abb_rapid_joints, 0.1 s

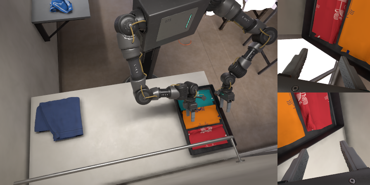R joints 44 7 -80 89 -20 -91 21, 550 -9 954, 69 -15 -71, 69 -19 70, 63. L joints 73 42 -120 102 -5 -43 17, 595 242 957, 68 -17 -71, -69 17 -70, 62. Torso joints 919. Base. Camera 670 -529 2089, -34 23 -91, 43 90 7
T_ROB_R: MoveAbsJ [44.1,7.0,-80.0,89.2,-20.2,-90.7,21.5], vmax, fine, tool0;
T_ROB_R: g_MoveTo 62.8;
T_ROB_L: MoveAbsJ [73.4,42.1,-120.1,101.5,-5.4,-43.0,16.6], vmax, fine, tool0;
T_ROB_L: g_MoveTo 62.2;
Set_torso [919.1];
Set_base [0.0,0.0,0.0];

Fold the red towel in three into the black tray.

T_ROB_R: MoveAbsJ [43.4,10.9,-80.6,96.7,-20.2,-93.8,22.7], vmax, fine, tool0;
T_ROB_R: g_MoveTo 69.8;
T_ROB_L: MoveAbsJ [74.3,45.2,-121.2,107.0,-3.5,-45.7,14.8], vmax, fine, tool0;
T_ROB_L: g_MoveTo 70.2;
Set_torso [920.4];
Set_base [0.1,0.0,0.0];
